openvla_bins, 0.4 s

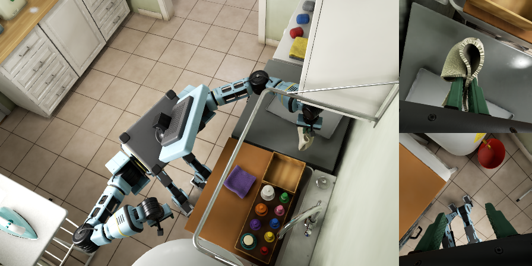R -162 406 1458, 16 47 87, -87 48 -10, 66. L 537 -7 1571, 16 47 87, -94 -19 27, 10. Base. Camera 1596, -16 -47 -87

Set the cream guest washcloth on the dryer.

128 128 128 128 128 128 153 134 125 144 131 144 151 18 128 128 128
